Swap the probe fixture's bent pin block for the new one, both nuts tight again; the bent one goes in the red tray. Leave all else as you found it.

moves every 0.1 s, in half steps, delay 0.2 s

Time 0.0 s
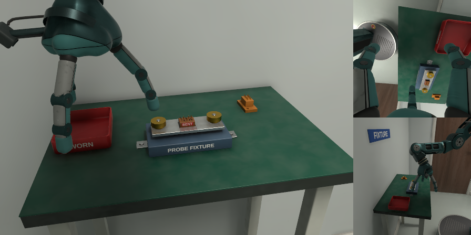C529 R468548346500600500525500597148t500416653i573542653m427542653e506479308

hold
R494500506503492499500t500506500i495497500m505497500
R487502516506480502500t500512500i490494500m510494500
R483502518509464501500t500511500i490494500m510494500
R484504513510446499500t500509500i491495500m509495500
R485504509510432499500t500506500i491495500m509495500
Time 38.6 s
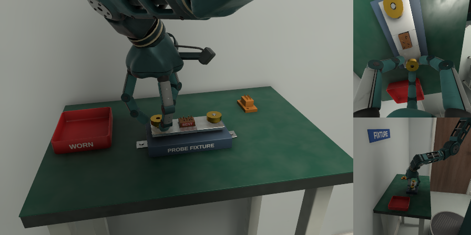C529 R488566372500600500425500434039t500472652i524514653m476514652e518491313

R502498501498574499500t500511500i489494500m511494500
R502500501498514499500t500511500i490494500m510494500
R499500502500452500500t500501500i498499499m501499499
R498500499500414500500t500509495i486492491m512493492
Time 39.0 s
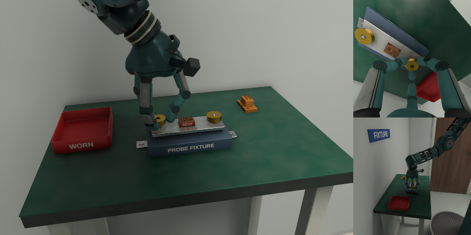C529 R488566372500600500403500475025t500479653i518511654m482510654e511484322

R498502499500394500500t500519489i474485482m523487484
R500500500500388500500t500526485i468481476m531482477
R500498500502388501500m530483479
R500498500501390503500t500524487i469482478
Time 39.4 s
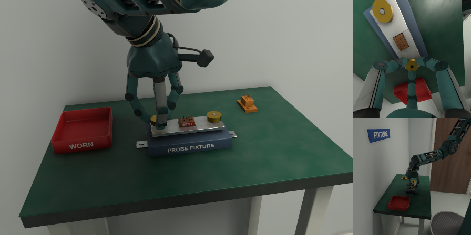C529 R488566372501600499444499417023t500480652i517510652m483510652e521493310

R500498500501394503500
R500498500502404501500
R500498500502420501500
R500496500502450501500
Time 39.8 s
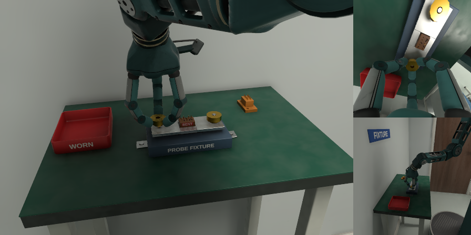C529 R488566372500600499519499402022t500480652i517510652m483510652e530498303

R500494500
R500494500t500522488i471483480m528484481
R501496498500500500500t500516492i478487486m522488487
hold
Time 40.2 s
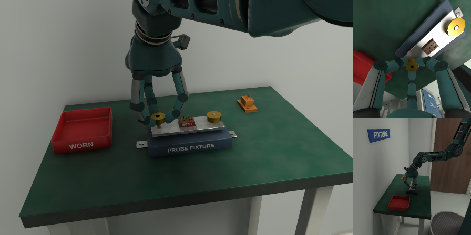C529 R488565372500600500540500408022t500481652i517510652m483510652e532498302

R500500500
hold
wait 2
R500494500
R501486498t500515493i479488488m520489489
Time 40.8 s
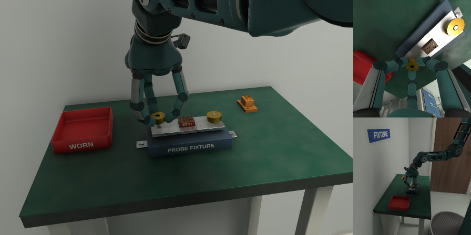C529 R488565372500600500540500408023t500480652i517510652m483510652e532498302

R503478492t500514493i480489488m519489489
R506474480500502500500t500513494i481489489
R511476457500504500500t500514493m521488488
R515482433500506500500t500515493i479488487m523487487
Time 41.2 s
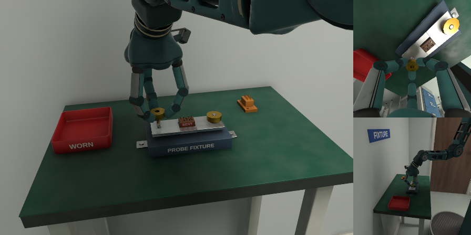C529 R489560371500600500539500408023t500481652i516509652m482510652e533499300

R521494413500508500500t500517491i476487485m525486484
R524506408498510499500t500518491i476486484m525486484
R519522424498508499500m525486484
R512540448i476487485
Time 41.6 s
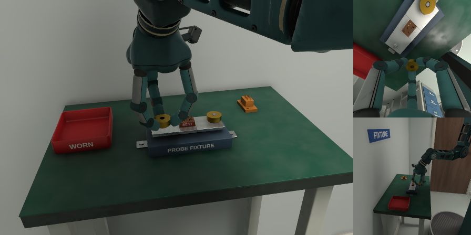C529 R493559353500600500534500406022t500481651i516509652m482510652e542502286

R508556474500502500500
R501564491
R499556497
R500542500
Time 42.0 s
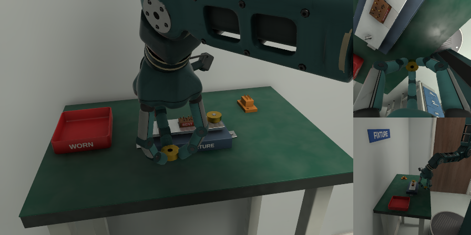C529 R495568346500600500532500405022t500481651i516509652m482510652e546502282

R500524500
R500512500t500511495i484492491m517491491
Rt500504499i494497498m506497498
R502502501t500499500i501500500m499500500
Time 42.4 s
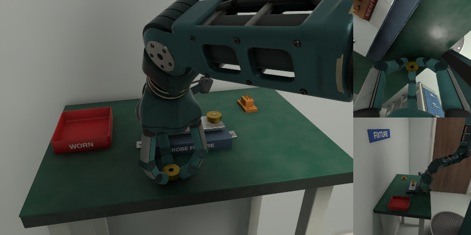C529 R495576346500600500532500405023t500481651i516509652m482510652e545502283

Rt500499500
Rt500499499i501501499m499501499
Rt500498499i501501499m499501499
Rt500494500i506503500m495503500
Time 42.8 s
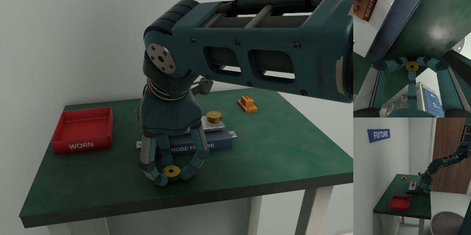C529 R495577346500600500532500405027t500479652i518510652m480511653e545502283

Rt500493500i506504500m495503500
Rt500496501
Rm499501500
hold
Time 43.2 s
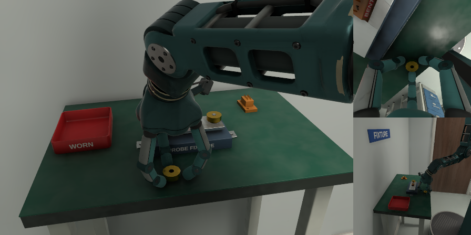C529 R495577346500600500532500405038t500472652i523513652m476514652e545502283

hold
R500490500
R500476500
R500458500
R502442501500504500500
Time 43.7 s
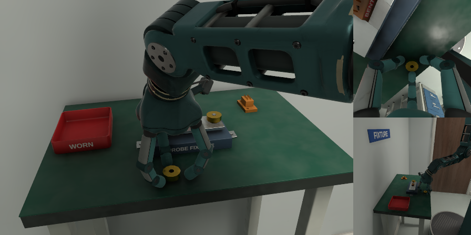C529 R495576346500600500532500405040t500472652i525514652m475514652e545502283

R504440508500516500500
R511448517498532499500
R517466528498552499500
R525484538500570500500
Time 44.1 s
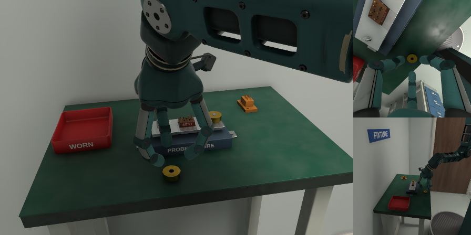C529 R496563347500600500524500403040t500472652i525514652m475514652e545502283

R529494543500582500500
R530498546500586500500
R530500546500588500500
R530500546499588497500
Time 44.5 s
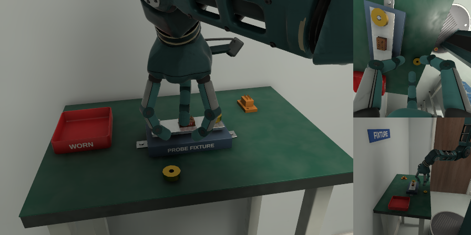C529 R501560355499600500470500405040t500472652i525514652m475514652e539501290

R531500547499588497500
R530500549501588498500
R530500546500588500500
R528500545500586500500
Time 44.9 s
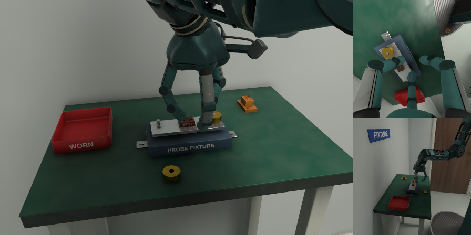C529 R508560365500600500417500444040t500472652i525514652m475514652e531498304

R525508538500574500500
R522518531500560500500
R516526520500538500500
R508528510501520498500t500502500i498499500m502499500
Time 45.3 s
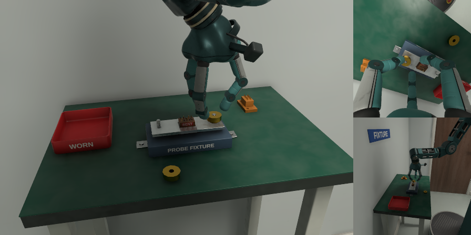C529 R514561374499600500400499500040t500472652i525514652m475514652e527491318

R501522503t500508500i494496500m507496500
R499512502t500512500i491495500m510494500
Rt500512500i490494500m510494500
R500502500t500499500i492495500m505497500
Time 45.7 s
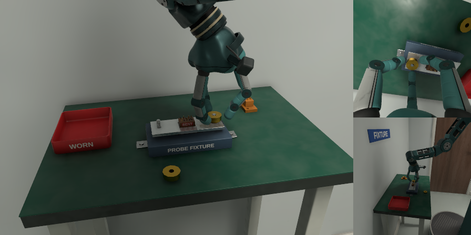C529 R516567376500600500401500514031t500477652i521512652m479512653e526489323

Rt500510495i488493494m512493493
Rt500521488i476486484m525486483
Rt500529483i468482475m533481474
hold
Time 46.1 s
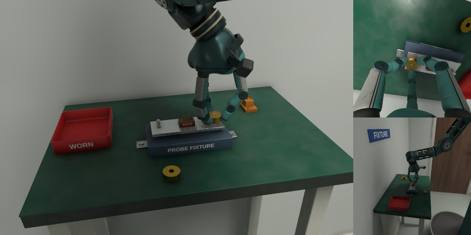C529 R515567376500600500401500514024t500480653i518510653m483510653e526489323

Rm531482476
Rt500527484i470482477
R500500500500494500500
R500500500500468500500t500526485i471483478m530482477
R500500500499436502500
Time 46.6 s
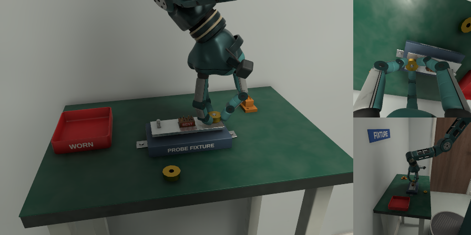C529 R515567376500600500401500513022t500481652i517510652m484509652e526489322

R500500500499412502500
R500500500500396500500i472483479m529482479
R500500500502390501500
R500500500502390501500
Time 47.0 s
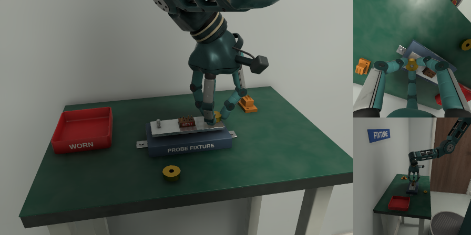C529 R515567376499600499404499472022t500481652i517510652m484509652e529493315

R500500500500390500500
R500500500500392500500t500519490i478486485m522486485
R500500500502402501500t500507497i492495496m508495496
R500500500503426499500t500499500i500500501m499500500
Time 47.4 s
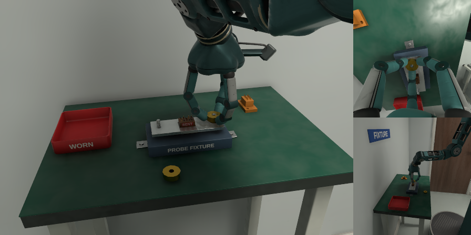C529 R515567376500600499465499406022t500481652i517510652m484509652e538500300

R500500500503486499500t500499500i501500500
R500502500500548500500t500498500i501501500m499501500
R500502500497586501500i501501499m499501499
R499500502498604499500t500495500i504503500m495503500
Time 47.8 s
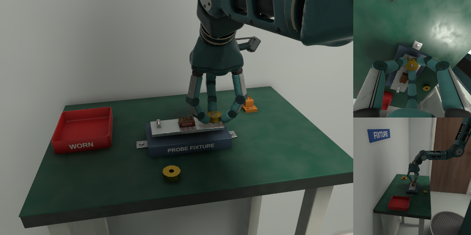C529 R516567376500600500501500400027t500479653i519511653m482511653e540500298

R499500502501610498500t500493500i505503500m494503500
R500500500501612498500
R500500500500612500500t500498500
R499498502500608500500t500504500i497498500m503498500
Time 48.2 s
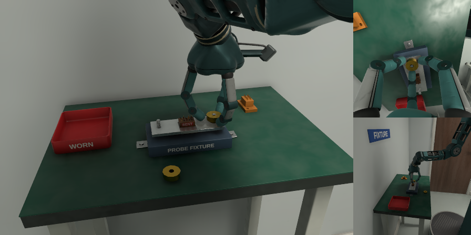C529 R515567376500600500435500424036t500473653i522513652m478513652e534498305

R501498503500596500500t500510500i492495500m508495500
R502500501498574499500t500513500i490494500m511494500
R502500501498514499500t500507500i495497500m506497500
R500498500500452500500t500506496i491495495m509495495
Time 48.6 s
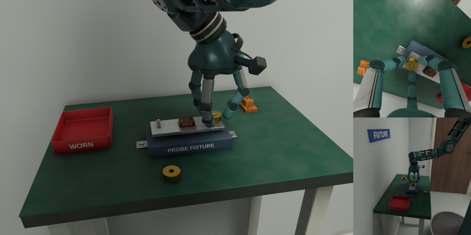C529 R515567376500600500400500493033t500475653i521512653m479512653e527491318

R498500499501412503500t500515491i478488486m520489487
R500500500500396500500t500521488i473485481m526485482
R500498500501390498500t500523487i473484480m527485481
R500498500502388501500t500524486i472484479m527484480
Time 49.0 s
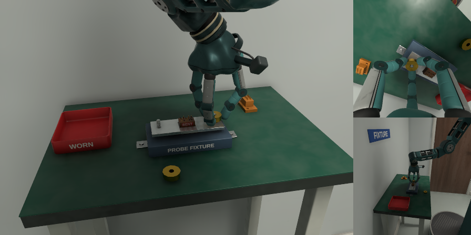C529 R515567376499600499407499463023t500480652i517510652m483510652e530495312

R502498501502388501500i472484480
R502496501502392501500t500518491i478487487m521488487
R502496501502404501500t500506497i492495496m508496496
R501496503502426501500t500499500i501500500m499500500
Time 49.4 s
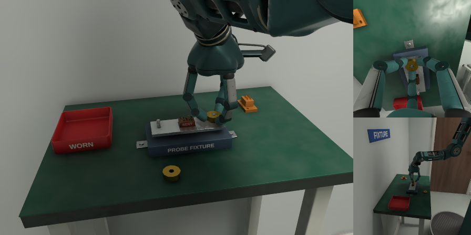C529 R515567376500600499465499406022t500480652i516509651m484509651e538500300

R499498502503486499500t500499500
R499498502501546498500t500498500i501500500m499501500
R500500500498586499500t500498500i501501499m499501499
R500500500500604500500t500495500i505503499m495503499
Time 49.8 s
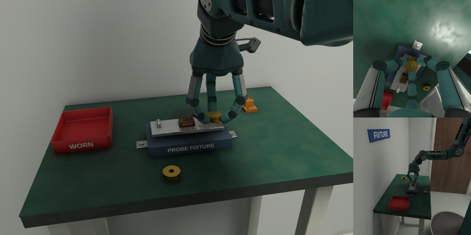C529 R515567376500600500495500400027t500478652i519511652m482511652e539500299

R500500500500610500500t500495500i505503500m495503500
R500500500500612500500
R500500500500612500500
R500500500498608499500t500502501i499499501m501499501
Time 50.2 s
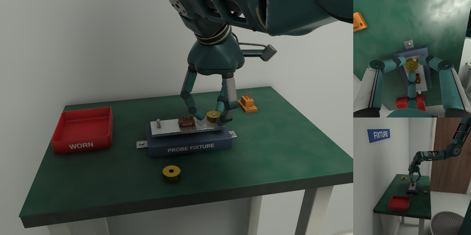C529 R515567376499600500435499424036t500473652i522513652m478513651e534498305

R499500502498596499500t500508501i494496501m506496501
R501500503498574499500t500512500i490494500m510495500
R502500501500514500500t500512500i489494500m510494500
R501498498500452500500t500506497i492496496m507496496
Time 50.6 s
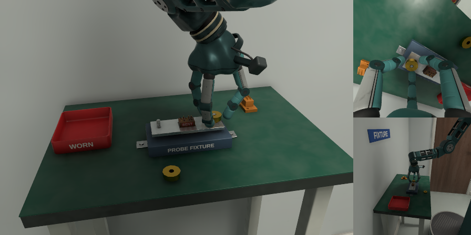C529 R515567377500600500400500500031t500477653i521512653m480512653e526490321

R499500497500412500500t500515491i481489487m518490488
R501502498500394500500t500524485i471483478m528484479
R500498500500388500500t500525485i471483478m529484479
R500498500500386500500i472484479
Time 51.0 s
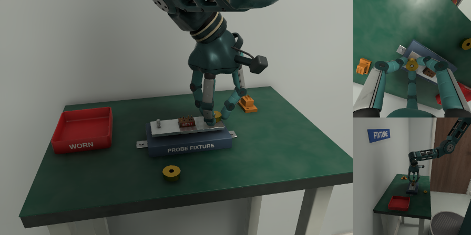C529 R515567376500600500407499463023t500480653i517510652m483510652e530495312

R501496498502388501500i472484480m527484481
R503496499502390501500t500519491i478487486m521488487
R502496501502402501500t500507497i492495496m508496496
R502496501503426502500t500499500i501500500m499500500
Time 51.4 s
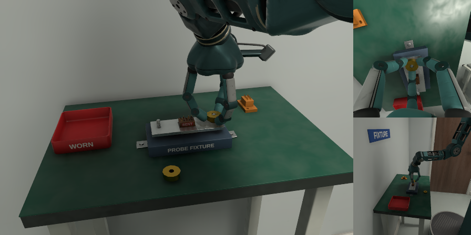C529 R515567376500600499464499407022t500480652i516509652m484509651e538500301

R502496501503486502500t500499500
R500498500500546500500t500498500i501501500m499500500
R499500502500586500500t500498500i502501500m499500500
R499500502500604500500t500495500i505503500m496502500
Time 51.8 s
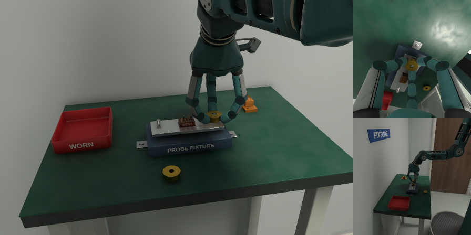C529 R516567376500600500500500400027t500478652i518510652m481511652e540500298

R499500502500610500500t500494500i505503500m495503500
R499500502500612500500t500496500
R500500500498610499500t500499500
R500500500498608499500t500504500i498499500m502499500
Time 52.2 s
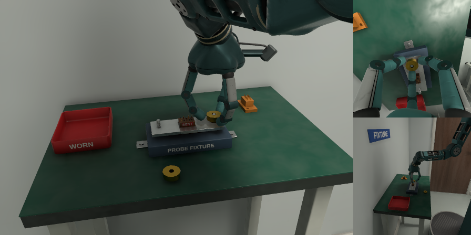C529 R515567376499600500427499432037t500472653i523513652m478513652e532497308

R499498502498598499500t500509500i492496500m508496500
R502498501498574499500t500512500i490494500m510494500
R502500501500512500500t500511500i490494500m510494500
R500500500500452500500t500506497i492495496m508496496
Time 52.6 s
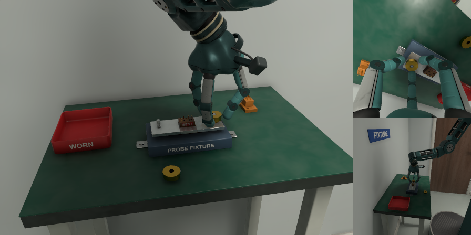C529 R515567377500600500400500501029t500478653i520511653m481511652e526490321

R499502497500414500500t500515491i480488486m519489487
R499502497500394500500t500524484i470483476m529484477
R501500498500388500500i471483478
R501498498502386501500i472484480m527484480
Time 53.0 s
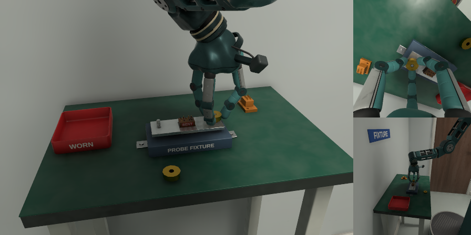C529 R515567377499600499407499464023t500480652i517510652m483510652e530495312

R503498499502386501500m527485481
R502498501503388499500t500518491i479488486m521488487
R502496501503402499500t500506497i492495496m508496496
R502496501502420501500t500499500i501500500m499500500
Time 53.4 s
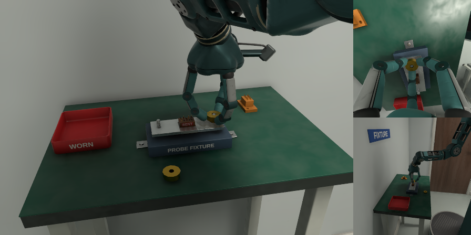C529 R515567376500600498455498411022t500480652i516509651m484509651e536499303

R501498503503452502500t500499500
R501498503503482502500t500499500i501501500m499501500
Rt500498500i501501500m499501500
Rt500495500i504503500m496502500
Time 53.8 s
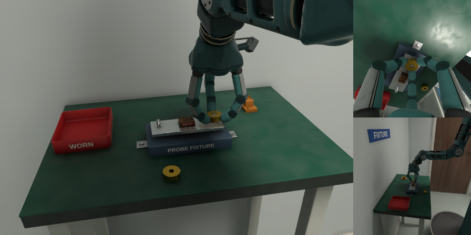C529 R515567376500600500512500401027t500478652i519511652m482511652e540500298

Ri506503500m495503500
Rt500496500
R500500500500506500500i502501500
R501500498500532500500
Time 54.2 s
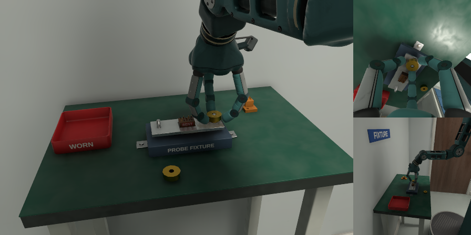C529 R515567377500600500512500401037t500473652i523513652m478513652e540500298

R501500498498564499500
R498500499498588499500
R497500501500604500500
R498500503500610500500
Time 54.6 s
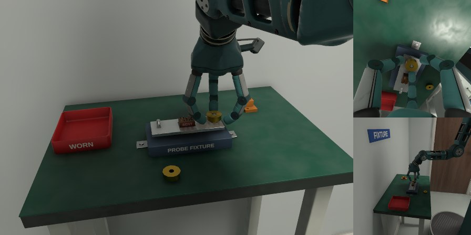C529 R516567376500600499479499402040t500472652i524514652m476514652e537500300

R498500503501610498500
R499498502501610498500
R500498500500608500500t500502500i498499500m502499500
R500500500500598500500t500507500i493496500m506496500
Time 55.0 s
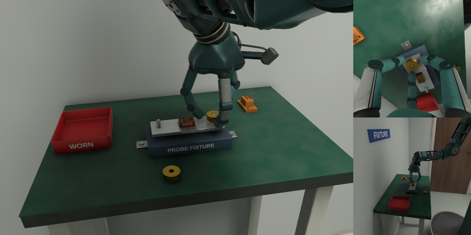C529 R515567376500600500415500448040t500472652i524514652m476514652e530495312

R502500501498574499500t500511500i490494500m510494500
R502498501498514499500t500511500i490494500m510494500
R500498500499452502500t500501499i497498498m503498498
R498500499499412502500t500509495i485492491m513492492
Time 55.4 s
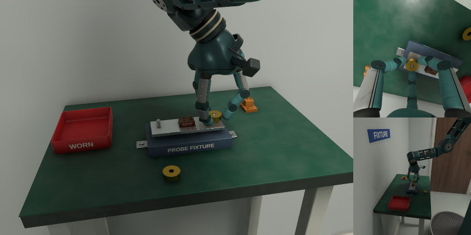C529 R516567377500600500400500507026t500479653i519511653m482511653e526490321

R499502497500394500500t500519489i475485482m524486483
R501500498502390501500t500523487i471483479m528484480
R501498498502388501500i472484480
R501498498502388501500
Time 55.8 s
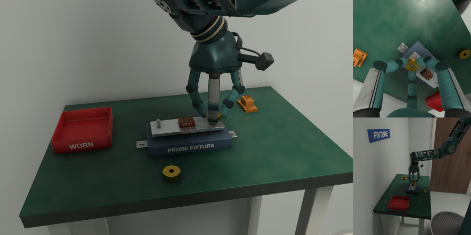C529 R515567376500600499417499445023t500480652i517510651m483510651e532497308

R501498498502390501500t500517492i478487487m521488487
R501496498503400499500t500506498i492495497m508496497
R502496501503424499500t500499500i501500500m499500500
R502498501502484501500t500499500
